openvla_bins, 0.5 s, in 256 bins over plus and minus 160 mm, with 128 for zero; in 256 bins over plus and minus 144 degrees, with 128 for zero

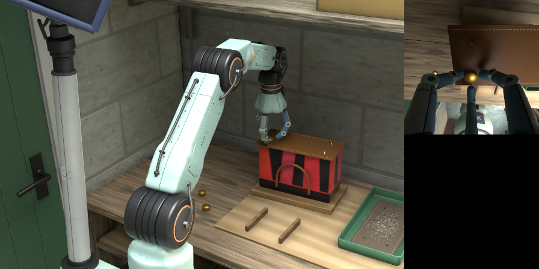R 211 4 1761, 4 90 43, 49 36 -79, 32, tips 0 -25 145, 19 13 145, -22 12 146. Base. Camera 990, -5 -90 -44

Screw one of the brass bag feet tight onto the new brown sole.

128 128 128 126 78 104 67 128 127 129 129 128 128 127 129 129 128 128 128
